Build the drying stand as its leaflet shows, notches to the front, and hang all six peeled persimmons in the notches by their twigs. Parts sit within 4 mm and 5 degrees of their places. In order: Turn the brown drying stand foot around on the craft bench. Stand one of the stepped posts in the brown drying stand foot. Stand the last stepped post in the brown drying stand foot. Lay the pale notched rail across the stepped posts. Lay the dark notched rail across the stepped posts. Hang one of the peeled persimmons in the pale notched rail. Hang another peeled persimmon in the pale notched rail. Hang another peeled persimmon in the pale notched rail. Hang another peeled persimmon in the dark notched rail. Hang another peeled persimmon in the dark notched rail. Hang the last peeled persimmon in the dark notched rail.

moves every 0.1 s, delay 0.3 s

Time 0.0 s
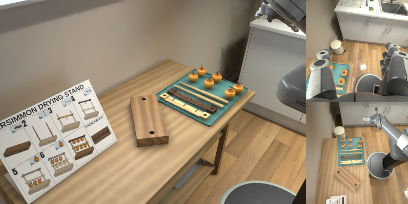C536 R644600547549559564580498440153t500408676i530590678m500590678r470590678e583542409

hold
R500498500
R500491500e500491500
R500483500e500482500
R500477500e500478500
R500474500e501478499
R500476500e501478500
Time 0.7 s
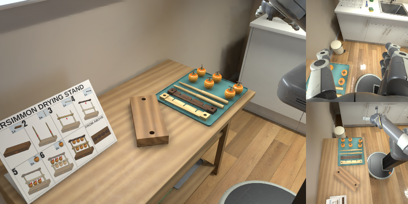C536 R644595547549559564580498440153t500408676i530590678m500590678r470590678e583538409

R501479500e500479500
R501480500e499480500
R500482500e499480501
R500489500e499483502
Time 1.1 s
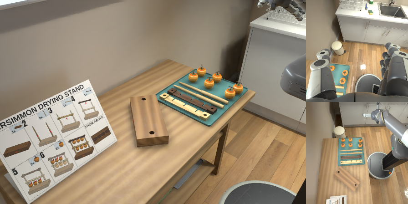C536 R644584547549559564580498440153t500408676i530590678m500590678r470590678e584528409

hold
hold
hold
hold
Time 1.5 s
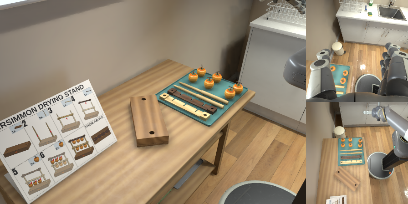C536 R644580547550559564580498440153t500408676i530590678m500590678r470590678e583521409

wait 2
R499500502499499499500
R497500503498497497500
R495501506498495494500
R492502508496493492500
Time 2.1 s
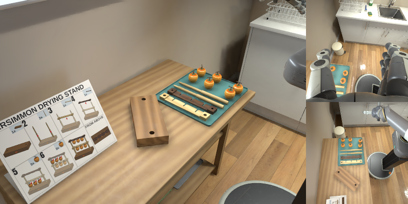C536 R644580547549559564580497440153t500408676i530590678m500590678r470590678e583521409

R489503510495491489500
R486505513494489487500
R482507515492486485500
R479510516491484484500
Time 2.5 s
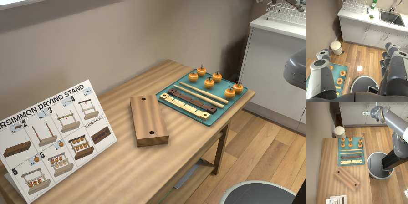C536 R641581550550557566585484449153t500408676i530590678m500590678r470590678e582522411

R475513518490482482500e494502511
R471516518489480480500e493503512
R465519518488478479500e494501512
R461524518487476478500
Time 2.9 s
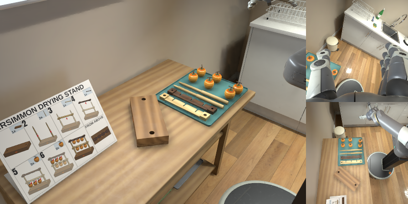C536 R633585557548554569587460470153t500408676i530590678m500590678r470590678e580522416

R457529516486474478500
R452534514486472478500
R448538510486470478500
R443542505486469478500
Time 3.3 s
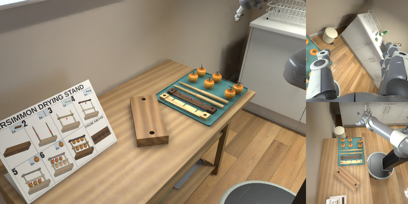C536 R617594565542552575571430509153t500408676i530590678m500590678r470590678e576523422

R440545500486468479500
R437547494486466481500
R435548488486465482500
R434549481487465484500
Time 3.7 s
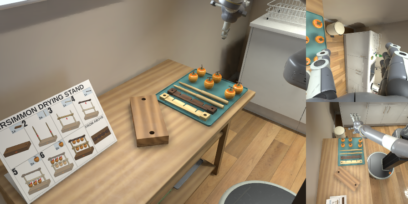C536 R589615568524557578523418553153t500408676i530590678m500590678r470590678e574525429

R433548474489464486500
R432545468490464488500
R433541462491465490500
R435536458492465492500e501494519
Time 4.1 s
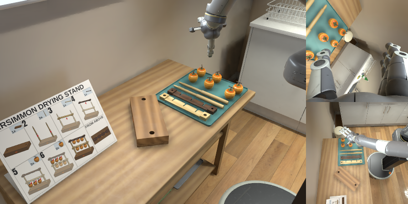C536 R563634562503567574475429566153t500408676i530590678m500590678r470590678e572525436

R437531454493466494500
R439524452494467496500
R443519450495469498500
R447514450496471500500
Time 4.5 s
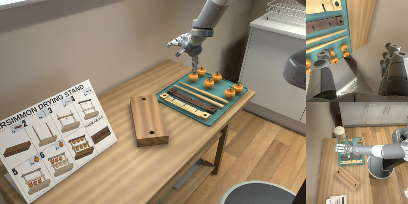C536 R530654542476577558430445544153t500408676i530590678m500590678r470590678e571525442

R452509452497473501500e502496517
R457504455498476503500e503495517
R461500458498479504500e502496514
R467497462499481503500e502497512
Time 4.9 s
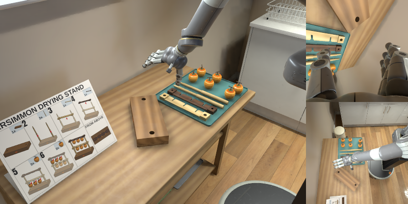C536 R508660522458581541416448516153t500408676i530590678m500590678r470590678e571524447

R471495467499483503500e502497511
R477495473499487504500e501498510
R482495479500490504500e501498508
R488497485500493502500e501499506
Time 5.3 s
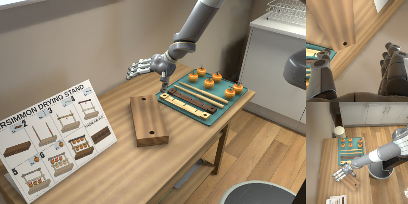C536 R490660502443579524418445487153t500408676i530590678m500590678r470590678e572523451

R493498490499495501500e501499504
R497499496e500500502
Re500500502
hold
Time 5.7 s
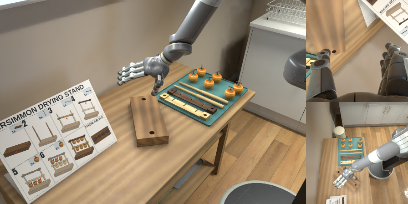C536 R484659495439577517421442478153t500408676i530590678m500590678r470590678e572523453

hold
R502509499501500497500
R503520497501500492500
R504530496500500488500
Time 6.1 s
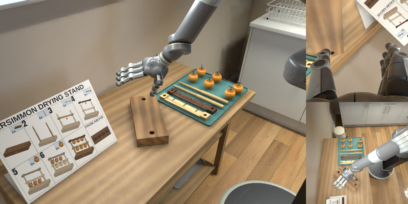C536 R484659494438577516422442478153t500408676i530590678m500590678r470590678e572523454

R505534498501500485500
R507533500501501483500
R506527501500501483500
R506519502498501483500
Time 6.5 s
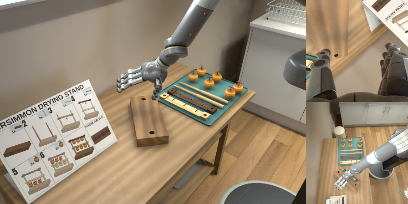C536 R486669493449585517415453477153t500408676i530590678m500590678r470590678e569529460

R508513503497502483500
R509506502494502484500
R510501499492501485500
R509497499490501487500
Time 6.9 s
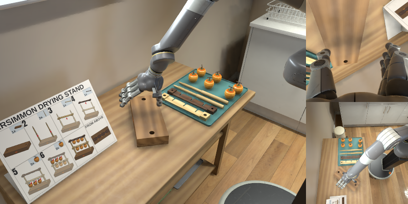C536 R489681494476596517404480479153t500408676i530590678m500590678r470590678e569539476

R508498498490501489500
R506506498493501493500
R503515498496501496500
R501518498
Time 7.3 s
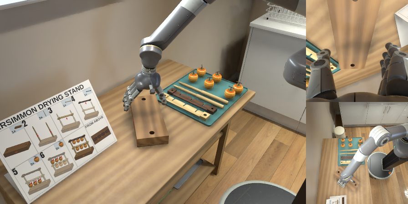C536 R494680493496600504402497482153t500408676i530590678m500590678r470590678e570546487

R501516500499500500500
R501509500
hold
hold
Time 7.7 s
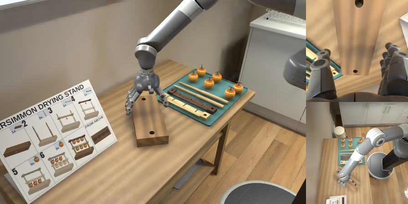C536 R495687492500600500402500483153t500408676i530590678m500590678r470590678e569553488

R500500500
hold
hold
hold
R500511500
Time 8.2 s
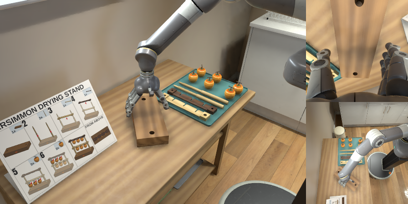C536 R494688492499600500402499483153t500408676i530590678m500590678r470590678e569554488

R501521500500500499500
R501523500
R499518500
R500515500
R501513500
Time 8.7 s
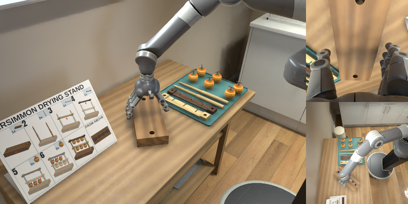C536 R495694492501600500402501483153t500408676i530590678m500590678r470590678e568560488

R500508500
hold
hold
Rt500504500i500496500m500496500r500496500
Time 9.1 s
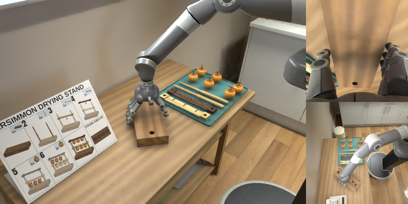C536 R495701492501600500402501483153t500408676i530590678m500590678r470590678e567565487

Rt500505500i500495500m500495500r500495500
hold
Rt500504500i500496500m500496500r500496500
Rt500504500i500496500m500496500r500496500
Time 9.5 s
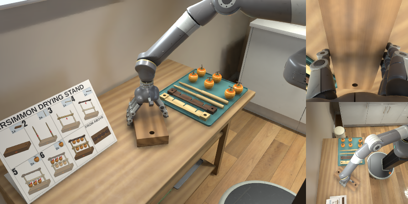C536 R494701492500600500402500483153t500411676i530587678m500587678r470587678e567565487

Ri500496500m500496500r500496500
Rt500503500i500496500m500496500r500496500
Ri500496500m500496500r500496500
Rt500503500i500496500m500496500r500496500
Rt500498500i500501500m500500499r500496500
Rt500511503i500496501m500496501r500496501
Rt500525504i500489502m500489502r500490502
Rt500537504i500482503m500482503r500484503
R500500500t500534504i500482503r500482503
Rt500534503i500480503m500480503r500480503
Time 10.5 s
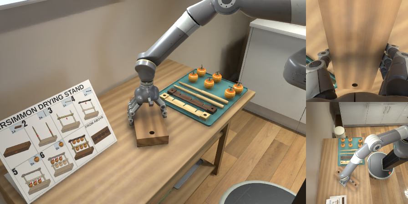C536 R495701492500600500402500483138t500417677i530578679m500578678r470578678e567565487

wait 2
R497497494500503500500
R495494488500506500500
R497494484500510500500
R500494483501514500500
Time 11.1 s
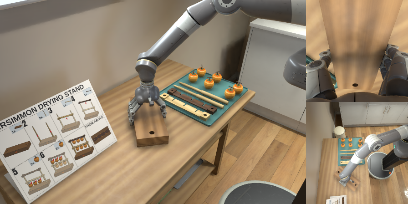C536 R495701492500600500401500484135t500421677i530578679m500578678r470578678e567565487

R504494485500515500500
R506494488500515500500
R507494490500514500500
R507494490500514500500
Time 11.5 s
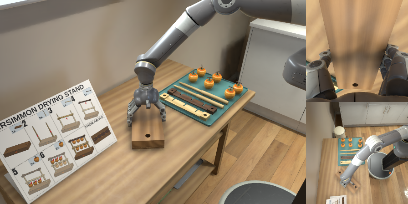C536 R494700486500600500400500499135t500421677i530578679m500578678r470578678e566562483

R508494490500514500500
R508494490500514500500
R508494490500514500500
R509495490500514500500
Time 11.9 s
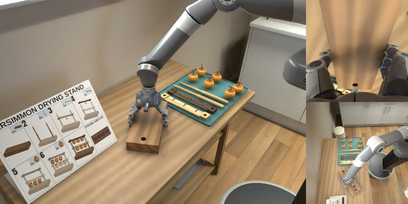C536 R497700481500600500402500521135t500421677i530578679m500578678r470578678e565559479

R509495490500513500500
R509494490500513500500
R509495489500514500500
R509495489500514500500
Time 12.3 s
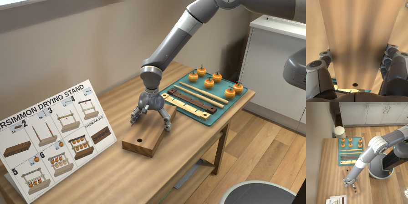C536 R501700477500600500411500545135t500421677i530578679m500578678r470578678e564555476

R508494490500514500500
R509495490500513500500
R509495490500513500500
R509495490500514500500
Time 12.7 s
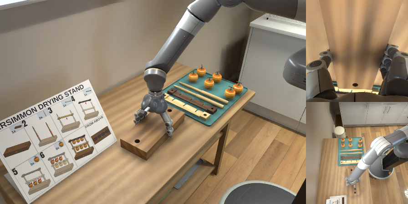C536 R505700472500600500421500561135t500421677i530578679m500578678r470578678e564552471

R508494492500514500500
R507495493500513500500t500532503m500479503r500479503
R506495495500513500500
R505495497500514500500
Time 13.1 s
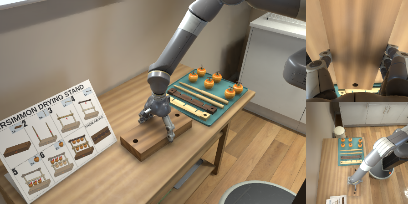C536 R508700468500600500436500577135t500421677i530578679m500578678r470578678e563549467

R503494500500514500500
R502494501500513500500
R501495504500513500500
R500495504500514500500
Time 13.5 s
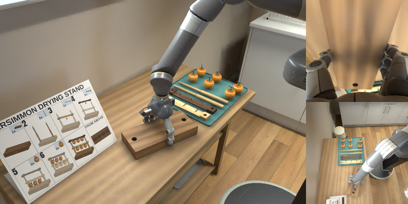C536 R510700466500600500454500589135t500421677i530578679m500578678r470578678e563548463

R500495505500514500500
R500495506501514500500
R500495506501514500500
R500494505500513500500
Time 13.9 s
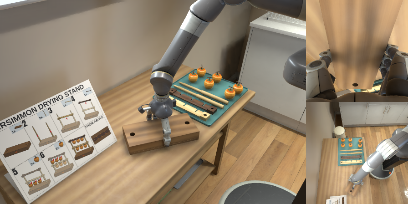C536 R510700468500600500475500597135t500421677i530578679m500578678r470578678e563548462

R500495505500513500500
R500495505500514500500
R500495505500514500500e501497501
R500494507501514500500e501497501
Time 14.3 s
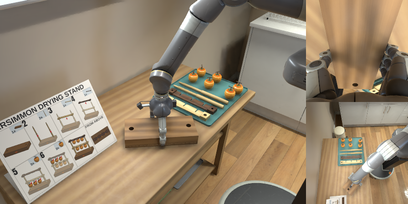C536 R510700470501600500496500600135t500420677i530578679m500578678r470578678e563548461

R498495508501514500500e500499499
R495495509500514500500e500500499
R493495511500514500500
R492495513500514500500
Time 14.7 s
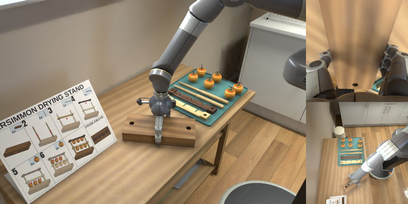C536 R509700473500600500521500598135t500420677i530578679m500578678r470578678e563549461

R491494514500514500500
R490494513500514501500
R491495513501514500500
R491495513501513500500
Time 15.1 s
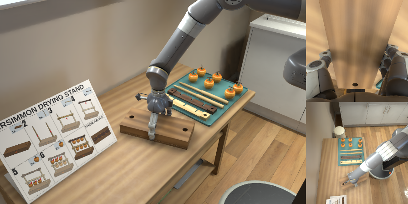C536 R505700478501600500542500591135t500420677i530578679m500578678r470578678e562552462

R491495512500513501500
R491495513500514500500
R491495513500514500500
R491495513501513500500
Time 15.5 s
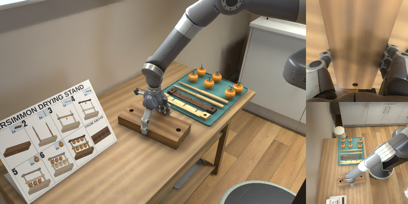C536 R501700483500600500558500582135t500420677i530578679m500578678r470578678e562556463

R493497511500513500500
R492496511500512501500
R493497511501511500500
R495497508501508500500
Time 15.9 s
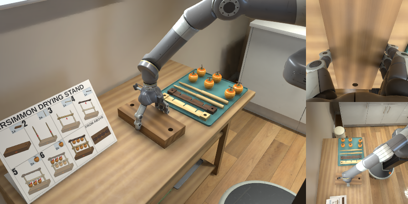C536 R497700489500600500575500566135t500420677i530578679m500578678r470578679e561560464

R498497504500505500500
hold
hold
hold
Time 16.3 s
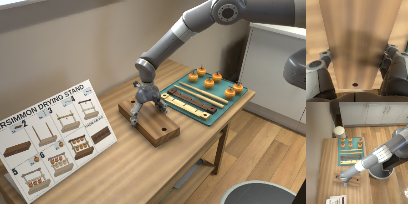C536 R495701492500600500582500557135t500420677i530578679m500578678r470578678e561563464

R501499500500500500500
hold
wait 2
R500500500
hold
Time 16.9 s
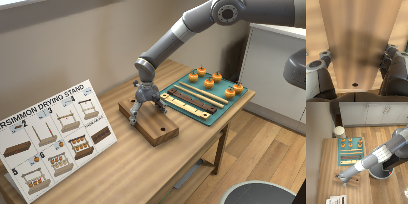C536 R494701492500600500582500557135t500420677i530578679m500578678r470578678e561564464

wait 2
Rt500530503i500481502r500480503
Rt500514503i500491502m500490502r500491502
Rt500499500i500501500m500501500r500501500
Rt500499500i500502500m500502500r500502500
Rt500498500i500503500m500503500r500503500
R501500500t500497500i500503500m500503500r500503500
Rt500491500i500508500m500508500r500508500
